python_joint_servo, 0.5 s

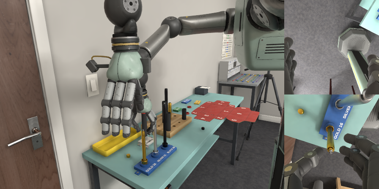R joints 91 -9 -120 72 -63 11 -13, 496 82 164, -3 -2 -100, -99 -11 3, 28, tips 0 -24 145, 23 30 147, 0 22 146, -23 30 147. L joints 146 73 -142 121 -85 12 -138, 407 420 367, 0 0 -100, 0 -100 0, 126, tips 0 76 145, 23 -74 147, 0 -74 147, -23 -74 147. Torso joints 934. Base. Camera 241 795 524, 32 -91 -26, -95 -32 -4
right.servo_j([1.584, -0.163, -2.087, 1.264, -1.100, 0.189, -0.220])
right.gripper.move(0.028)
right.move_thumb(0.000, -0.024, 0.145)
right.move_index(0.023, 0.030, 0.147)
right.move_middle(0.000, 0.022, 0.146)
right.move_ring(-0.023, 0.030, 0.147)
left.servo_j([2.543, 1.280, -2.482, 2.119, -1.476, 0.217, -2.410])
left.gripper.move(0.126)
left.move_thumb(0.000, 0.076, 0.145)
left.move_index(0.023, -0.074, 0.147)
left.move_middle(0.000, -0.074, 0.147)
left.move_ring(-0.023, -0.074, 0.147)
torso.move(0.934)
base.move(0.000, 0.000, 0.000)

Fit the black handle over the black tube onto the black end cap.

right.servo_j([1.772, 0.159, -1.991, 1.628, -1.198, 0.205, -0.222])
right.gripper.move(0.037)
right.move_thumb(0.000, -0.028, 0.145)
right.move_index(0.023, 0.028, 0.147)
right.move_middle(0.000, 0.027, 0.146)
right.move_ring(-0.023, 0.028, 0.147)
left.servo_j([2.542, 1.278, -2.482, 2.120, -1.475, 0.217, -2.408])
